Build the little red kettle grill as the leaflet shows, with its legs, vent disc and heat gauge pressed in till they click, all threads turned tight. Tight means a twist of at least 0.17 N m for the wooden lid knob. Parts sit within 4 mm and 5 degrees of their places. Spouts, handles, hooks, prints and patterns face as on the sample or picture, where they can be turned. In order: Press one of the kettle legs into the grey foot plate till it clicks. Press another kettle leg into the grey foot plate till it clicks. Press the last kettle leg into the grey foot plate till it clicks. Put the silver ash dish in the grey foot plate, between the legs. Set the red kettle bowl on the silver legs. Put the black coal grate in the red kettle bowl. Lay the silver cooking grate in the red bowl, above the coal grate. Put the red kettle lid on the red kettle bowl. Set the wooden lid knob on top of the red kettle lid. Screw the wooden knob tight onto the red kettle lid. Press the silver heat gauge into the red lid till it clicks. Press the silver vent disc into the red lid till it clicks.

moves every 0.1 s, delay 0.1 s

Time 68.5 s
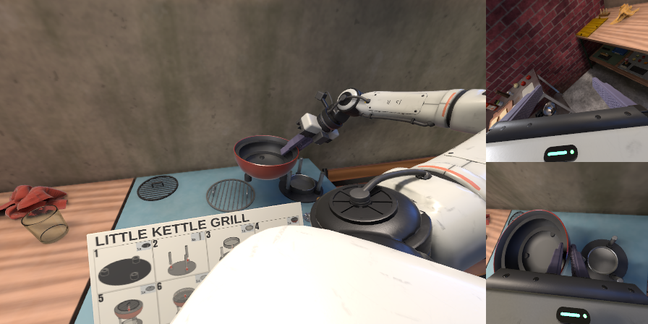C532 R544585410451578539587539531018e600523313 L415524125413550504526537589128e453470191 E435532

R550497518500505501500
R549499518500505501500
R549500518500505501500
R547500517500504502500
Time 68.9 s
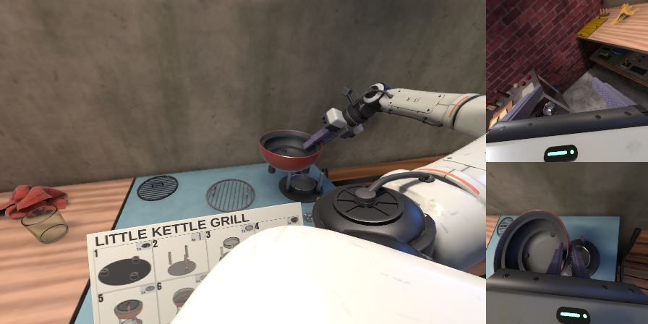C532 R567585418454578542589539525018e600527315 L415524125413550504526537589128e453470191 E435532

R537504513500504502500
R525507509500503501500
R512505504
hold
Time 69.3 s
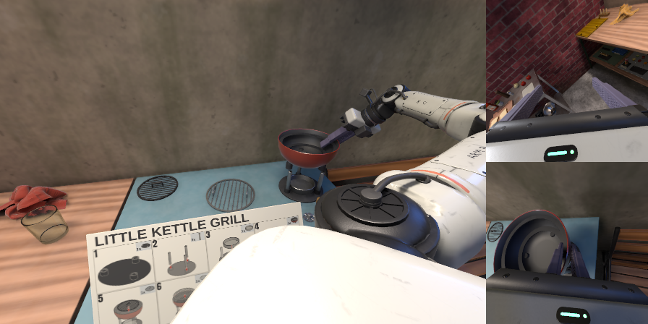C532 R582588423456578544590539521018e599531320 L415524125413550504526537589128e453470191 E435532

hold
R499497499
R499497499500500503500
hold
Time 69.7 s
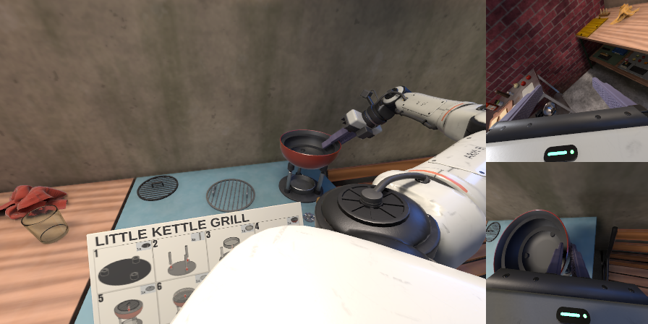C532 R582588424456578544590538521018e599531320 L415524125413550504526537589128e453470192 E435532

R500498499499501503500
hold
R499498499
hold
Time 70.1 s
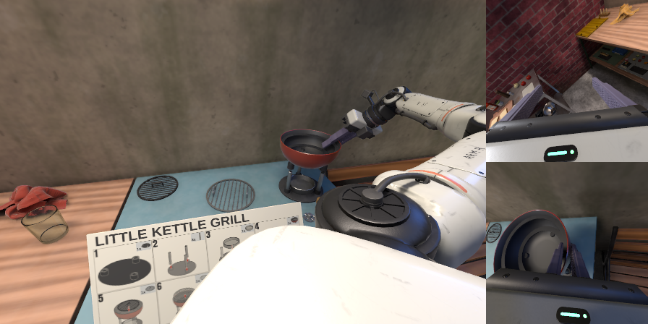C532 R582588424455578544589540520018e599531320 L415524125413550504526537589128e453470191 E435532

hold
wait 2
R499497498
hold
hold
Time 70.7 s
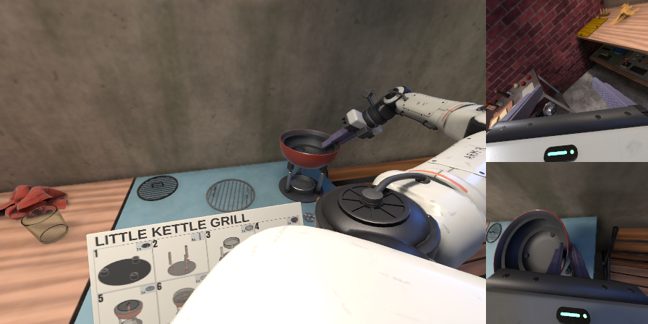C532 R582588423455578544590540520018e599531320 L415524125413550504526537589128e453470192 E435532

hold
R499503497
R499509495
R500510496
R500507498
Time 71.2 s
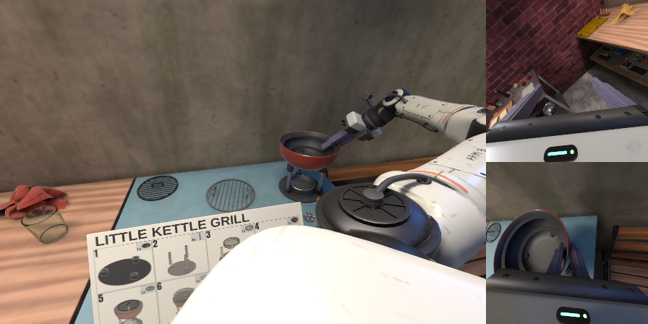C532 R581591423456578544590540520018e600533318 L415524125413550504526537589128e453470192 E435532

R499508499
R499507499
R499503498
hold
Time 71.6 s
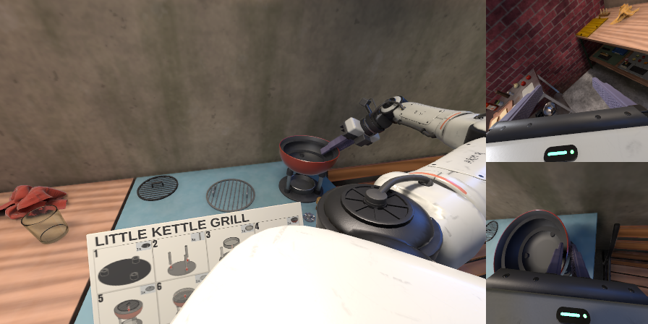C532 R582595423455578544589540520018e600534319 L415524125413550504526537589128e453470192 E435532

hold
R499501499500500499518
hold
hold
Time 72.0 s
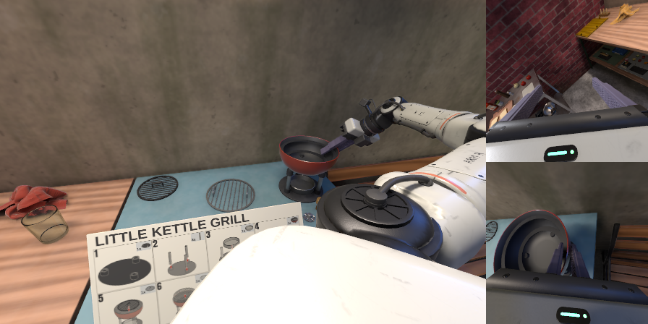C532 R582595423456578545590539520018e600534319 L415524125413550504526537589128e453470192 E435532

hold
hold
hold
hold
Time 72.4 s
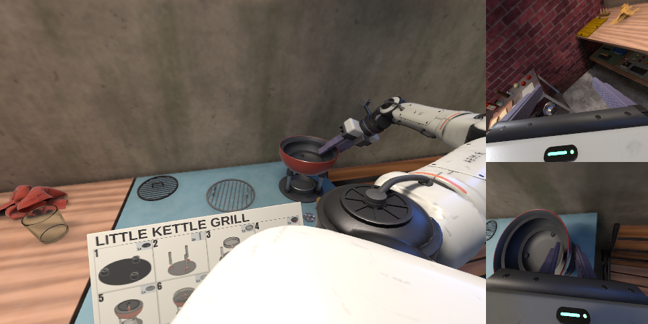C532 R581595423456578545590539520036e600534319 L415524125413550504526537589128e453470192 E435532

hold
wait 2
R501501500
hold
hold
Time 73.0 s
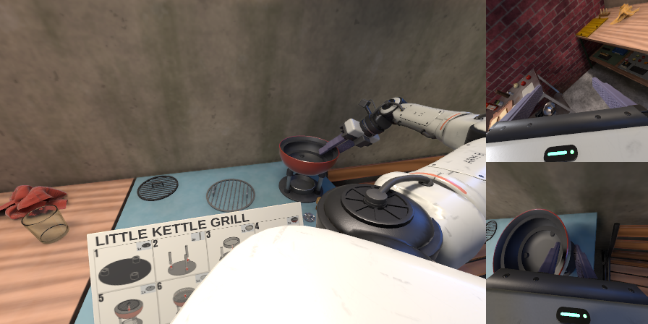C532 R582595423456578545590539520036e600534319 L415524125413550504526537589128e453470192 E435532

hold
R505487502
R511473504
R512465503499499500500e494491508
R507463502499498501532
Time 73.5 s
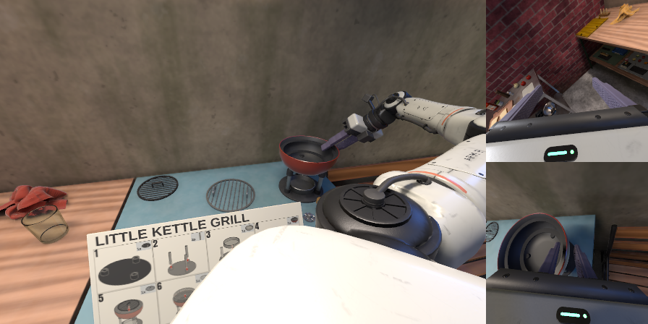C532 R585587424456578544590539520036e598531321 L415524125413550504526537589128e453470192 E435532

R491465500500494502500
R475469497500489503500
R462480495500485504500
R456490495500483504500
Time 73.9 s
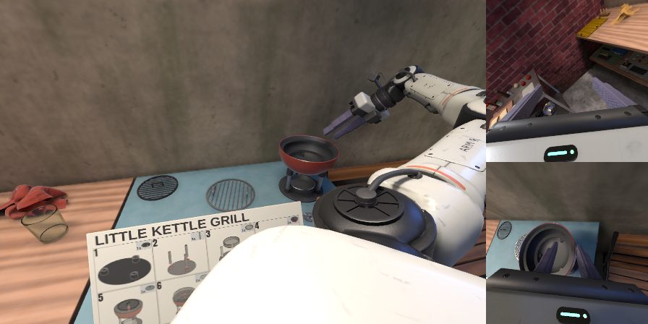C532 R579572423448577538585542531067e595527326 L415524125413550504526537589128e453470192 E435532

R454496495500482504500
R455498493500482505500
R455498493500482505500
R455498493499482504500
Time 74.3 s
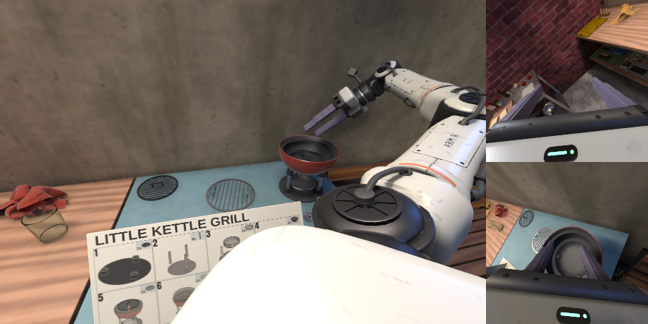C532 R561571421437574524573546550068e592529331 L415524125413550504526537589128e453470192 E435532

R454498493499482504500
R454499493500482505500
R452501493500482505500
R450503492500483505500
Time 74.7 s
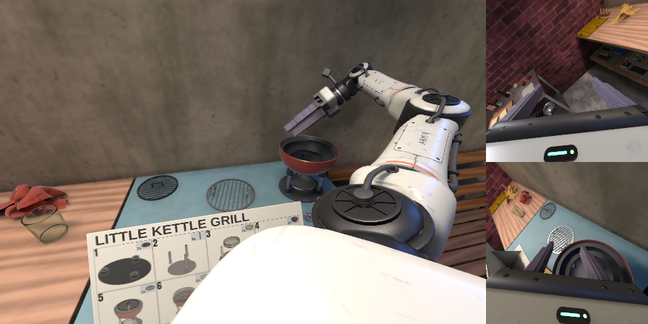C532 R538570417427569502550551570068e581532343 L415524125413550504526537589128e453470192 E435532

R449507493501486504500
R449510494502488503500
R449513494502491503500
R449514494502492503500
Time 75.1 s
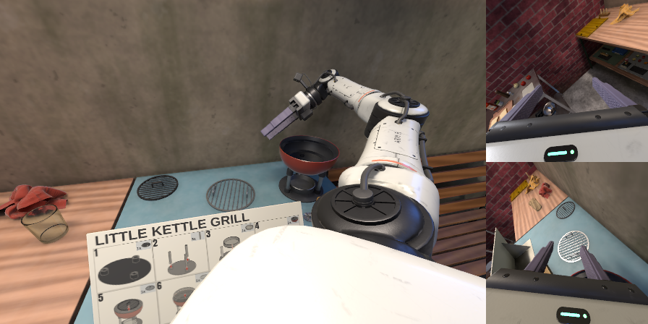C532 R515573414425565487531552579068e574535349 L415524125413550504526537589128e453470192 E435532

R449514495502493503500
R449515495502493502500
R450515495502494502500
R450515495503495502500
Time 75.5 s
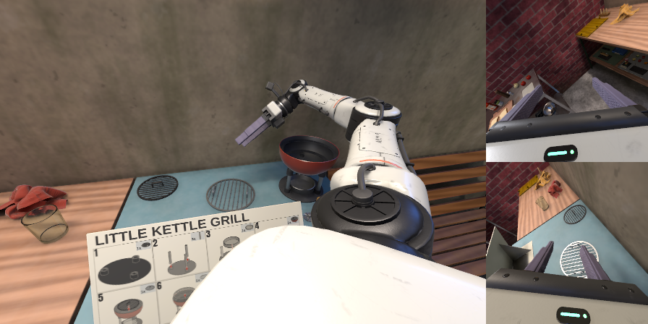C532 R492580412424562480520551584068e565539354 L415524125413550504526537589128e453470192 E435532

R450516495503497502500
R450516497503500501500
R450517498504503499500
R450518498505506498500
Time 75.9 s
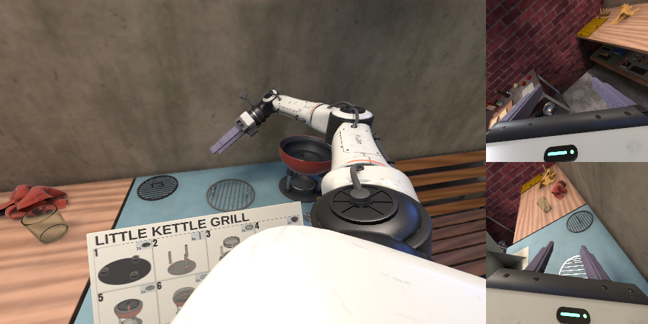C532 R470587410424562481517547586068e556542357 L415524125413550504526537589128e453470192 E435532

R451519498505508498500
R452520499505511497500
R454520501505514496500e487503504
R458519501506516495500e484501505
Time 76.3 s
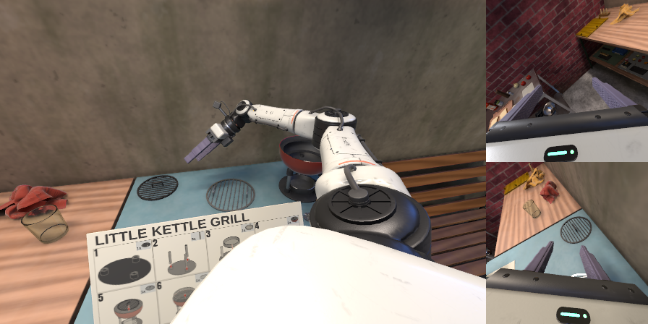C532 R448596409425566496531540586068e550545359 L415524125413550504526537589128e453470192 E435532

R463517502506517495500e483501504
R468516502505517495500
R472515502505517494500
R475514502505517494500
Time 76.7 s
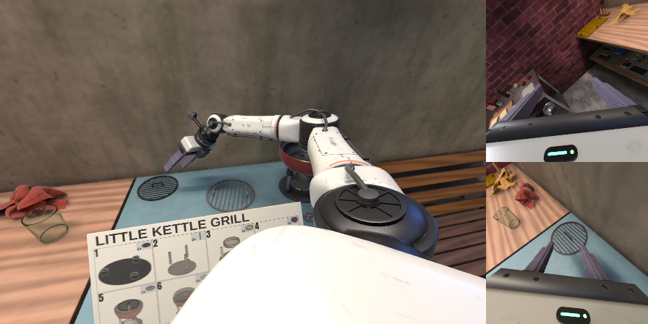C532 R432604410433572519554530579068e541546361 L415524125413550504526537589128e453470192 E435532

R478512502504518494500
R481512502504518494500
R482511503504518494500
R484511503504518494500
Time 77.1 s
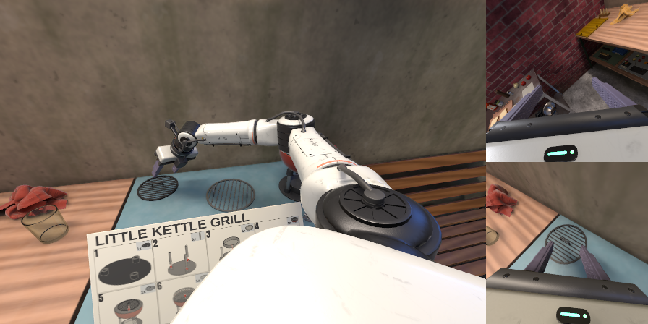C532 R423609410446575537573520566068e530547362 L415524125413550504526537589128e453470192 E435532

R485510502504517494500
R487510502504517494500
R488509502504517494500
R488509501504516494500
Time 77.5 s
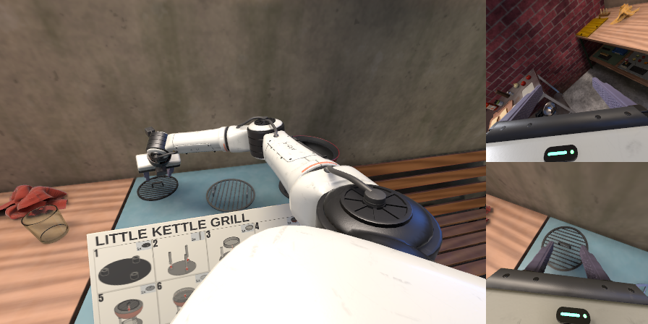C532 R415615411467577555590508542068e507550358 L415524125413550504526537589128e453470192 E435532

R490507500503513495500
R493505499502509496500
hold
hold
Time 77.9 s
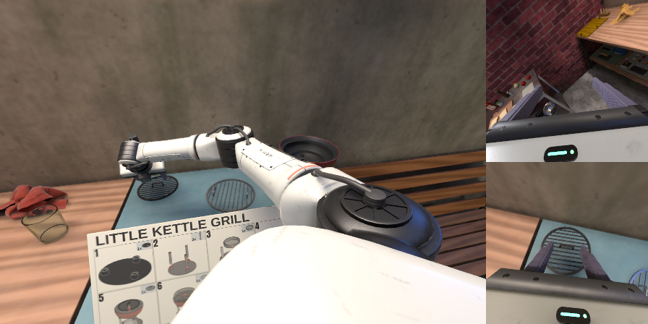C532 R412617411482577562596501527068e496551353 L415524125413550504526537589128e453470192 E435532

hold
R500500500500500500500
hold
hold
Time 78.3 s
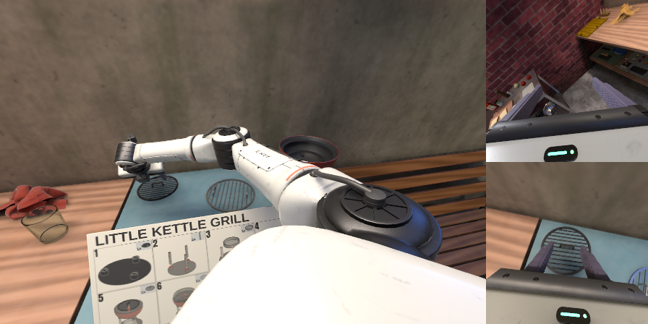C532 R412617411483577562597500526068e495551353 L415524125413550504526537589128e453470192 E435532

hold
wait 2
R500508506
R499516511500499500500
R498518510
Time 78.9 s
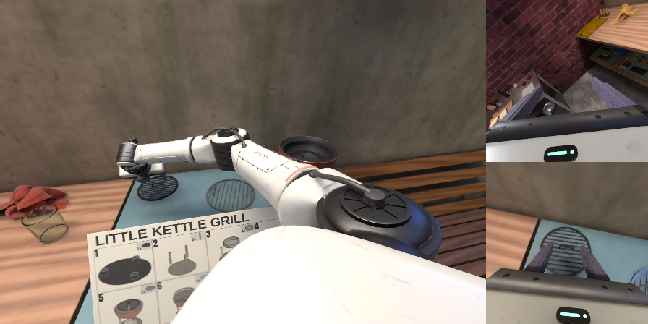C532 R412621414483577562596500526068e494553352 L415524125413550504526537589128e453470192 E435532

R497516508
R497514508
R498513507
R499508505
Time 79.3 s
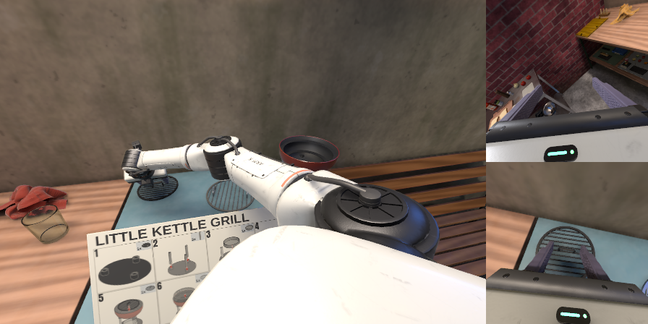C532 R411627417483577562596500527068e490557349 L415524125413550504526537589128e453470192 E435532

hold
hold
R500499500500500500460
R501500500500500500460
R500500500500500500460
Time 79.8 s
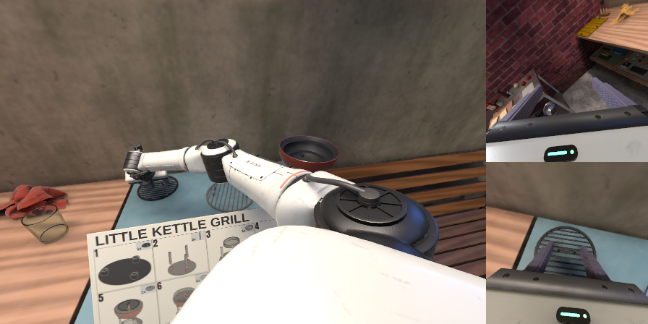C532 R410628417482577562596500527068e490557348 L415524125413550504526537589128e453470192 E435532

hold
hold
R500500500500500500460
R500500500500500500490
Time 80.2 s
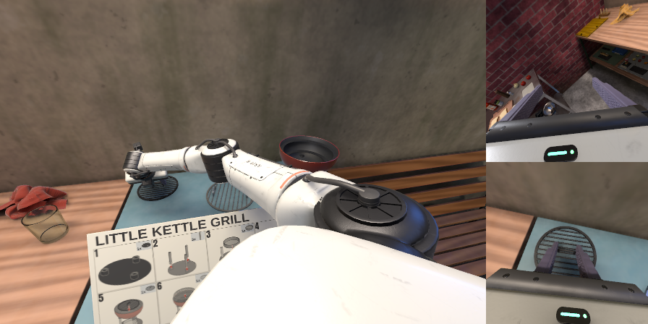C532 R410628417483577562596500527045e489557348 L415524125413550504526537589128e453470192 E435532

R500500500500500500490
R500500500500500500490
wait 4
R509488500500498500500
R520477500500495500500
R533472502500493501500e552479528
R542473500500490500500
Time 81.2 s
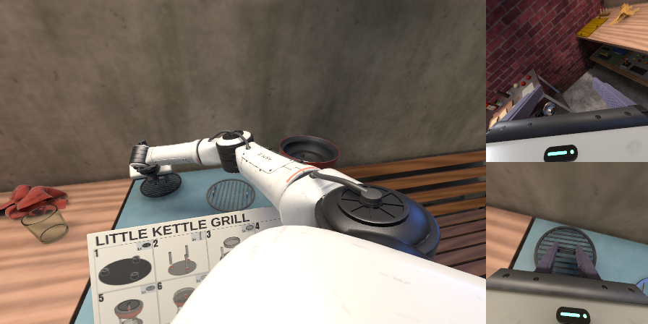C532 R418620417478576561594500533045e503552356 L415524125413550504526537589128e453470192 E435532

R546474500500489500500
R546474500500489500500
R546475500500489500500
R546475500500489500500
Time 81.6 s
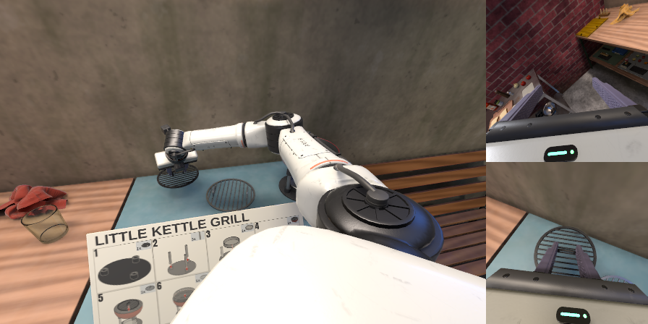C532 R436611417470576557588500547045e525546361 L415524125413550504526537589128e453470192 E435532

R546474500500489500500
R546474499500488500500
R546474499500488500500
R546474500500489500500
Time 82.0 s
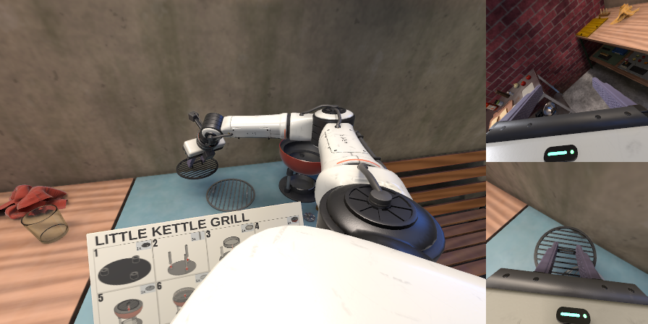C532 R459599417459576550577500563045e557542357 L415524125413550504526537589128e453470192 E435532

R546475500500489500500
R546474500500488500500
R546473499500488500500e538501477
R547474499500489500500e533504477
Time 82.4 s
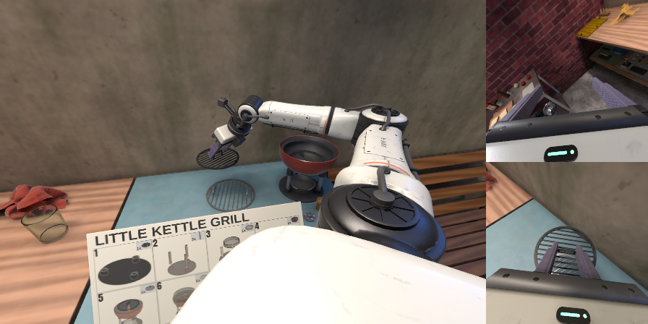C532 R480588416451577542565500576045e576540347 L415524125413550504525537589128e453470192 E435532

R547475500500489500500e528505478
R547475500501489500500e523504480
R547476500501489500500e519504482
R547478499500489501500e513506487
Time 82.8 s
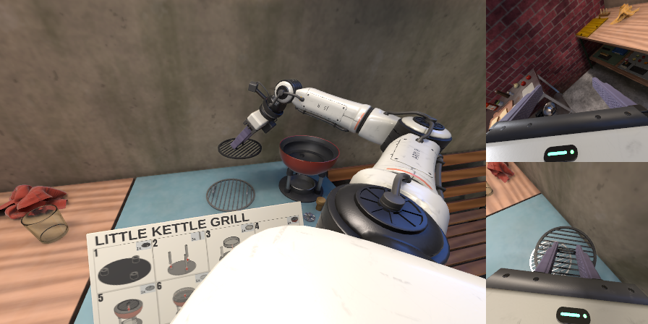C532 R498579416446577534553500585045e584542340 L415524125413550504526537589128e453470192 E435532

R549483499500489500500e511506488
R551488499500488500500e508504491
R552493499500488500500e505504494
R552497499500488500500e503502496
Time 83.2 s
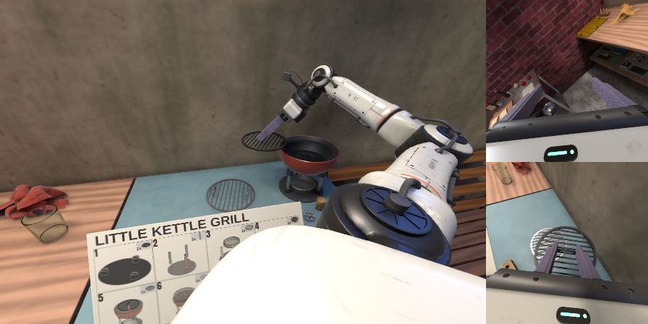C532 R523573416439576522535501594045e590545334 L415524125413550504526537589128e453470192 E435532

R552499499500488500500e499501501
R553500499500488499500
R552502500501488499500
R549505500500489499500
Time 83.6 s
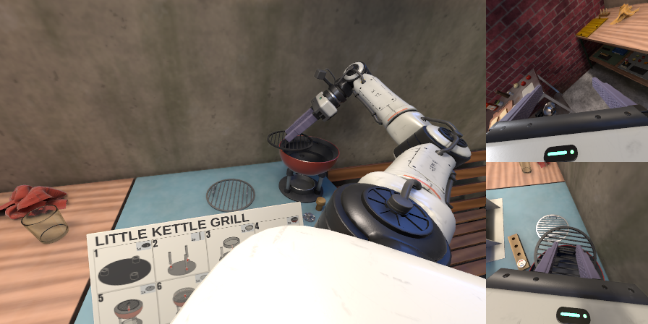C532 R546573415436576511516500599045e588544336 L415524125413550504526537589128e453470192 E435532

R538509499500491500500
R526512499500494500500
R514509499500497499500
hold
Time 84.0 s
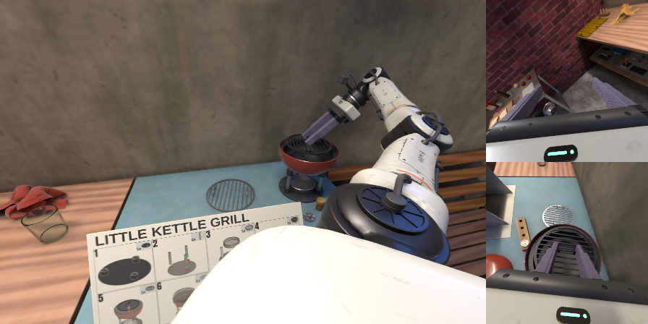C532 R559577414435576504506500600045e584541340 L415524125413550504526537589128e453470192 E435532

hold
hold
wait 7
R499499500
hold
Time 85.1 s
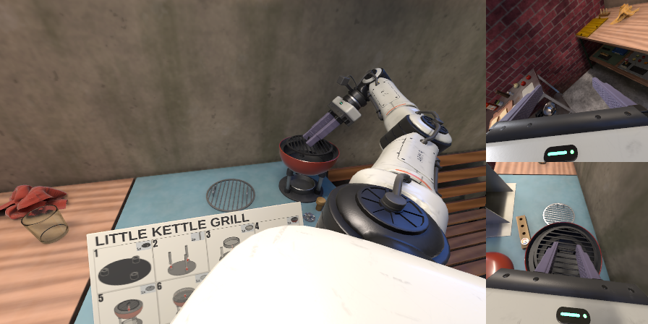C532 R559577415435576504506500600045e584541341 L415524125413550504526537589128e453470192 E435532

hold
hold
R501513498
R502526497
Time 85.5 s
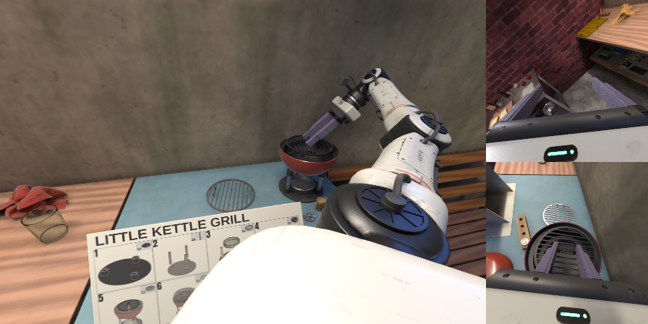C532 R558578415435576504506500600045e584541341 L415524125413550504526537589128e453470192 E435532

R502527498
R501522499
R500517500500500499500
R500512500
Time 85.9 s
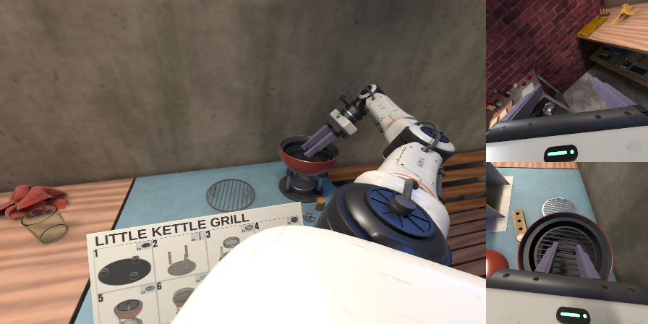C532 R559590414435576504506500600045e586546338 L415524125413550504526537589128e453470192 E435532

R500510499
R501510500
hold
R501502500
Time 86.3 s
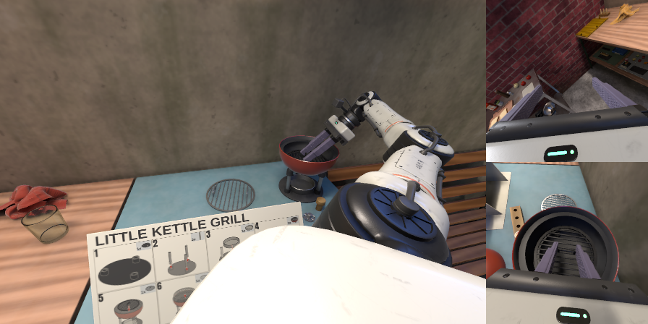C532 R559594414435576504506500600045e586548338 L415524125413550504526537589128e453470192 E435532

hold
hold
R500502500499500499513
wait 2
R500502500
